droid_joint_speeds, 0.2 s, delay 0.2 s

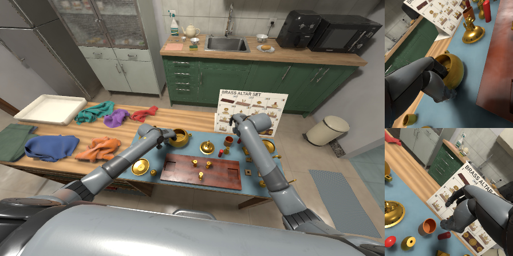R joints 10 21 -21 104 13 -63 15, 594 -178 188, 8 2 -100, 97 24 8, 22, tips 17 20 123, 26 73 125, 6 44 75, -13 40 67. L joints 9 36 -33 93 44 -47 -14, 531 192 56, -2 0 -100, -75 66 2, 19, tips 17 -26 124, 25 -61 125, 6 -62 125, -14 -63 121. Torso joints 807. Base. Camera 124 8 773, 60 7 -80, 11 -99 0

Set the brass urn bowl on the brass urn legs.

[0.00, 0.00, 0.00, 0.01, 0.00, 0.00, 0.00, 0.77, 0.000, 0.000, 0.000, 0.000, 0.000, 0.000, 0.000, 0.000, 0.000, 0.000, 0.000, 0.000, 0.00, 0.00, 0.00, 0.01, 0.00, 0.00, 0.00, 0.95, -0.001, -0.021, 0.000, 0.004, -0.008, -0.001, 0.000, 0.016, 0.000, 0.004, 0.018, 0.000, 0.000, 0.000, 0.000, 0.00]
